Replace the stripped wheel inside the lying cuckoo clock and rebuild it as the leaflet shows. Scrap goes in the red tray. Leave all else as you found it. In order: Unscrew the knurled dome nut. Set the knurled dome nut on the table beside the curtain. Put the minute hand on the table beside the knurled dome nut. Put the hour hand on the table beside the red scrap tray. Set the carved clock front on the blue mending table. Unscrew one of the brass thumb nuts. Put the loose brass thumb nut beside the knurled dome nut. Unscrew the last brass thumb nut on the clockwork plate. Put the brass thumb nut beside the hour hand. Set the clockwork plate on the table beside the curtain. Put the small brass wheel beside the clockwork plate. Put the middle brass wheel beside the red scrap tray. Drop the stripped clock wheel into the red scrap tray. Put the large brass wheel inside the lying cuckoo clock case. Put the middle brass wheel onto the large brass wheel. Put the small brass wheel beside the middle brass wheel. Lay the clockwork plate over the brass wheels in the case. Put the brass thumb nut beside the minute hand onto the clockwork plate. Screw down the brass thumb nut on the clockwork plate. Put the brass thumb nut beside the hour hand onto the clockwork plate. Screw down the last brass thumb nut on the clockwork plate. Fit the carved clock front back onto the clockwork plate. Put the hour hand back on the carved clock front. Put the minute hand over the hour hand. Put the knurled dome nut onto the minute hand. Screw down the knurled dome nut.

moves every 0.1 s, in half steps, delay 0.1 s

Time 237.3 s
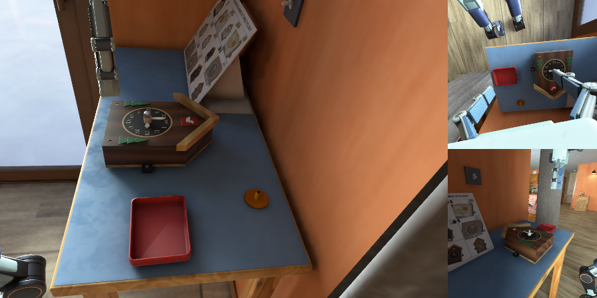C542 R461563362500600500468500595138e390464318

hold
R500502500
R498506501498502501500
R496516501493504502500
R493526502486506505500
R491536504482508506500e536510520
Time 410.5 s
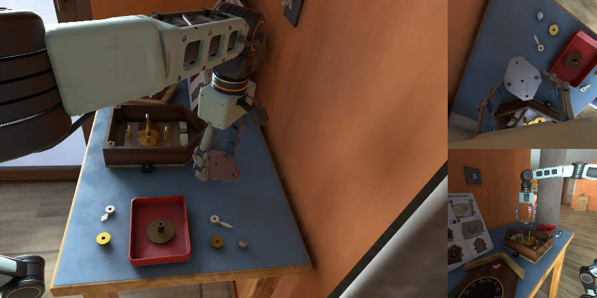C542 R510610370500600500444500417092e461529296

R466436526500468500500e494474507
R448458540498464501500e496480515
R432480552498464501500e498486522
R426494561500466500500e500492525
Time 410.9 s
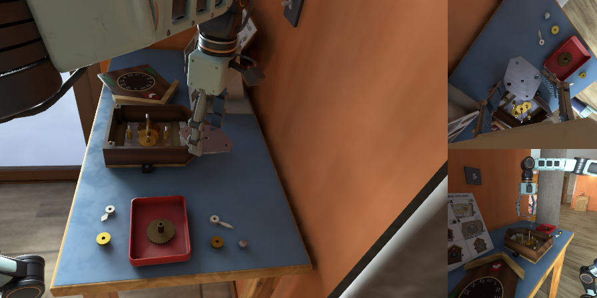C542 R499600378500600499468500405092e460524299

R422498562502468501500e501494529
R422498562502468501500e501496533
R422498562499468502500e502500540
R422500562499468502500e501500544
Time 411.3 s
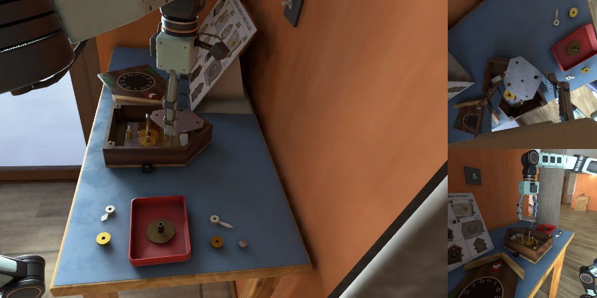C542 R482599392500600500492500400092e461523306

R427502557500468500500e499498543
R435504551502472501500e500502539
R453516537501480502500e503512530
R474528520499490502500
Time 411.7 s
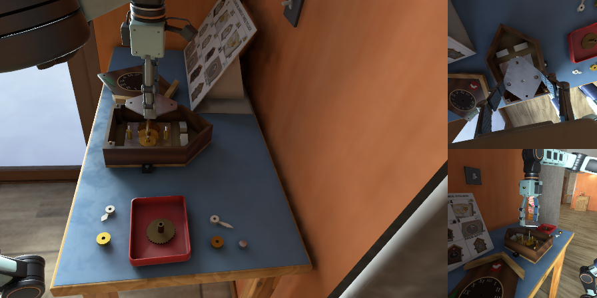C542 R468601403500600500512500401092e461524315

R490530508500496500500
R498524501
R500514500
R501504498
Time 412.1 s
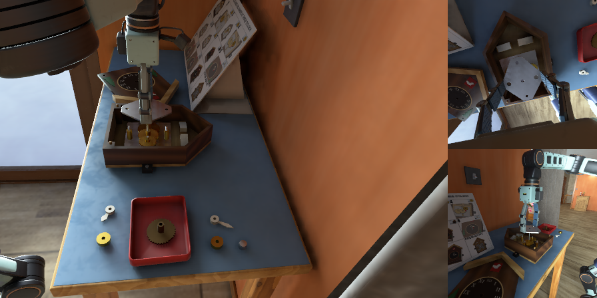C542 R467607404500600500514500401092e461526316

hold
hold
hold
R500506500
R500512500
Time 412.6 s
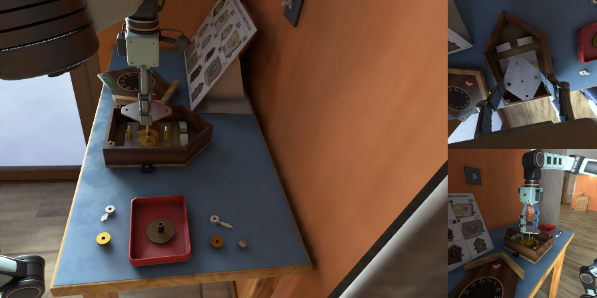C542 R467607404500600500514500401092e461526316

R500514500
R500512500
hold
hold
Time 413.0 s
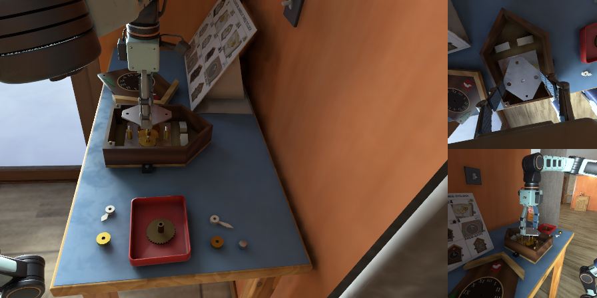C542 R467610404500600500514500401092e462528316

hold
hold
R501502496506500502500
R502506494510500503500
R502506494512500501500e506516462
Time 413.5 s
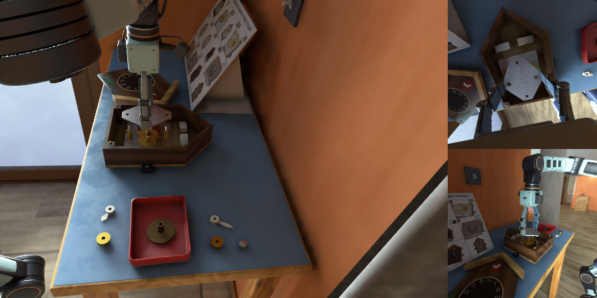C542 R467611403500600503514503401092e462528313

R500506494512500501500
R500506494512500503500
R501502496508500502500
R500504500490500499500
